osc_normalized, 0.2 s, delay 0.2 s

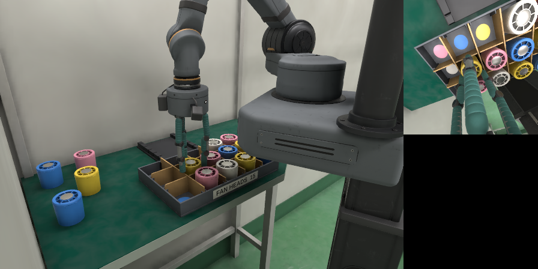R 317 85 66, 0 -1 -100, -2 -100 1, 56. Base. Camera -38 618 389, 48 -80 -36, -86 -51 -1

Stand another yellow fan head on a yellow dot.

[0.000, 0.000, 0.000, 0.003, 0.000, 0.000, -0.11, 0.000, 0.000, 0.000]
